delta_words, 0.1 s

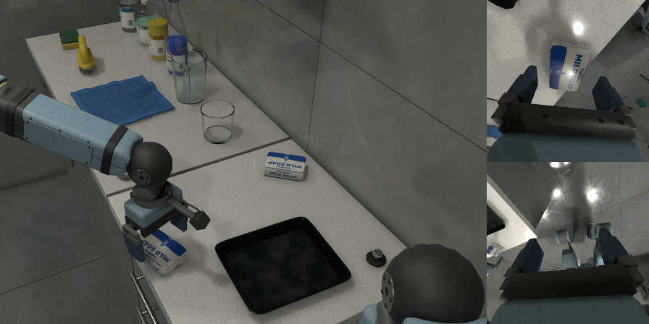R 158 509 266, 0 100 0, 25 0 -97, 94. L -146 712 682, 0 100 0, -66 0 -75, 94. Camera 770, 1 61 79, 100 -2 0

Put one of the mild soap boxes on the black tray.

R right 0 L right 1 down 20 away 1
